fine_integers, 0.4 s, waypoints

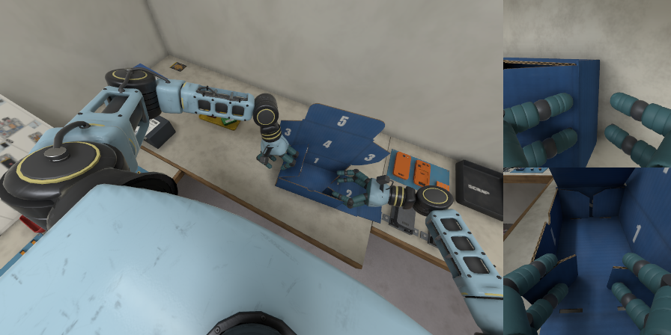R 426 -134 57, -7 88 -47, 100 8 -1, 66, tips 18 -38 131, 19 44 131, -19 36 132, -19 -30 131. L 396 77 72, -9 -38 -92, -11 92 -37, 32, tips 19 28 115, 19 -20 112, -19 -17 109, -19 26 116. Base. Head 29 63. Camera 105 32 599, 40 22 -89, 48 -88 0
42603,-13424,5739,-14872,-16017,-8910,6579,1842,-3793,13060,1857,4407,13070,-1857,3571,13166,-1857,-2956,13108,39622,7687,7200,1392,-29750,5780,3213,1857,2812,11476,1857,-2020,11245,-1857,-1710,10941,-1857,2563,11562,0,0,0,4992,10980

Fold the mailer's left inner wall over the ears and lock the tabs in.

42529,-13394,5115,-14957,-15894,-8797,562,1865,-1647,12676,1857,725,12426,-1857,752,12486,-1857,-891,12474,39754,7147,4680,1132,-30218,60,4189,1857,2827,11315,1857,-3428,11351,-1857,-3764,11518,-1857,2846,11310,-13,-12,-4,4988,10972
